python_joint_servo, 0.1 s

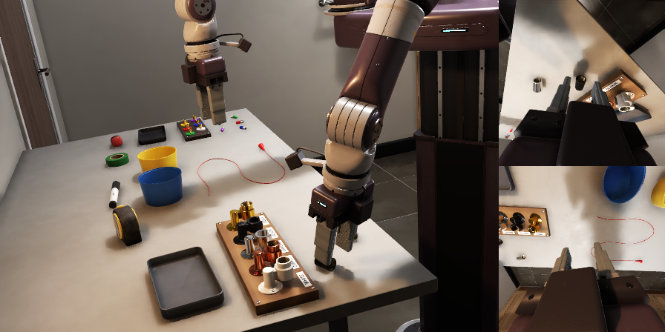R joints 22 25 38 88 0 28 1, 417 -336 1095, 0 0 -100, -40 -92 0, 46. L joints -13 85 2 55 23 39 76, 557 18 940, -3 -24 -97, 99 -17 1, 42. Torso joints 935. Camera 1222 435 1394, -71 -61 -35, -61 78 -13
right.servo_j([0.393, 0.442, 0.664, 1.543, 0.007, 0.496, 0.013])
right.gripper.move(0.046)
left.servo_j([-0.228, 1.477, 0.028, 0.965, 0.395, 0.684, 1.320])
left.gripper.move(0.042)
torso.move(0.935)

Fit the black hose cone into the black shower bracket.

left.servo_j([-0.227, 1.533, 0.023, 0.916, 0.395, 0.683, 1.319])
left.gripper.move(0.039)
